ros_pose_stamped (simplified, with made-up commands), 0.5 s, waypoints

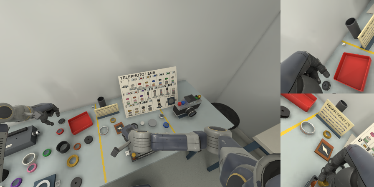R 382 33 77, 1 2 -100, 91 41 1, 0, tips 12 57 117, 23 44 122, 8 60 128, -10 43 56, -22 41 51. L 482 400 192, 0 -1 -100, -99 17 0, 21, tips 15 -22 125, 15 -72 126, 6 -44 74, -10 -40 66, -21 -39 60. Base. Camera 114 -4 702, 70 -8 -71, -11 -99 0
right_pose: {position: {x: 0.3819, y: 0.0329, z: 0.0770}, orientation: {x: -0.543, y: -0.840, z: -0.009, w: 0.001}}
right_gripper: {position: 0.0000}
right_thumb: {thumb_x: 0.0117, thumb_y: 0.0569, thumb_z: 0.1166}
right_index: {index_x: 0.0225, index_y: 0.0438, index_z: 0.1222}
right_middle: {middle_x: 0.0076, middle_y: 0.0601, middle_z: 0.1283}
right_ring: {ring_x: -0.0097, ring_y: 0.0429, ring_z: 0.0559}
right_little: {little_x: -0.0217, little_y: 0.0414, little_z: 0.0506}
left_pose: {position: {x: 0.4815, y: 0.3996, z: 0.1923}, orientation: {x: 0.645, y: -0.764, z: 0.002, w: 0.002}}
left_gripper: {position: 0.0210}
left_thumb: {thumb_x: 0.0149, thumb_y: -0.0218, thumb_z: 0.1246}
left_index: {index_x: 0.0152, index_y: -0.0719, index_z: 0.1256}
left_middle: {middle_x: 0.0062, middle_y: -0.0435, middle_z: 0.0741}
left_ring: {ring_x: -0.0097, ring_y: -0.0399, ring_z: 0.0661}
left_little: {little_x: -0.0213, little_y: -0.0394, little_z: 0.0595}
base: {forward: 0.0000, left: 0.0000, turn_left: 0.000}

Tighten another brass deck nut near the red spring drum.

right_pose: {position: {x: 0.3819, y: 0.0271, z: 0.0731}, orientation: {x: -0.613, y: -0.790, z: -0.004, w: -0.001}}
right_gripper: {position: 0.0006}
right_thumb: {thumb_x: 0.0190, thumb_y: 0.0720, thumb_z: 0.1072}
right_index: {index_x: 0.0193, index_y: 0.0337, index_z: 0.1174}
right_middle: {middle_x: 0.0046, middle_y: 0.0342, middle_z: 0.1133}
right_ring: {ring_x: -0.0098, ring_y: 0.0432, ring_z: 0.0557}
right_little: {little_x: -0.0211, little_y: 0.0406, little_z: 0.0512}
left_pose: {position: {x: 0.4825, y: 0.3979, z: 0.1925}, orientation: {x: 0.645, y: -0.764, z: 0.001, w: 0.001}}
left_gripper: {position: 0.0212}
left_thumb: {thumb_x: 0.0149, thumb_y: -0.0222, thumb_z: 0.1244}
left_index: {index_x: 0.0150, index_y: -0.0720, index_z: 0.1255}
left_middle: {middle_x: 0.0059, middle_y: -0.0434, middle_z: 0.0737}
left_ring: {ring_x: -0.0098, ring_y: -0.0398, ring_z: 0.0661}
left_little: {little_x: -0.0211, little_y: -0.0394, little_z: 0.0596}
base: {forward: 0.0000, left: 0.0003, turn_left: -0.001}
